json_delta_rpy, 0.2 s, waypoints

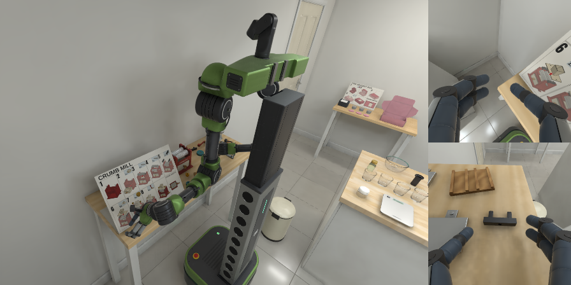R 280 -272 46, -4 -76 -65, -99 -4 10, 82, tips 0 -50 145, 12 49 147, -12 49 147. L 170 592 123, 41 50 -77, 78 -63 0, 32, tips 0 25 145, 12 -24 146, -12 -24 147. Base. Camera -421 886 981, 49 -69 -53, -76 -64 11

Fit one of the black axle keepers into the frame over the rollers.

{"right": {"position": {"x": 0.7, "y": -7.7, "z": -6.2}, "thumb": {"thumb_x": 0.0, "thumb_y": -0.4, "thumb_z": -0.3}, "index": {"index_x": 0.0, "index_y": 0.3, "index_z": 0.0}, "middle": {"middle_x": 0.0, "middle_y": 0.6, "middle_z": 0.0}}, "left": {"position": {"x": -0.1, "y": -0.2, "z": 0.1}, "grip": 0.25, "thumb": {"thumb_x": 0.0, "thumb_y": -0.2, "thumb_z": -0.1}, "index": {"index_x": 0.0, "index_y": -0.5, "index_z": -0.1}, "middle": {"middle_x": 0.0, "middle_y": 0.3, "middle_z": 0.0}}}
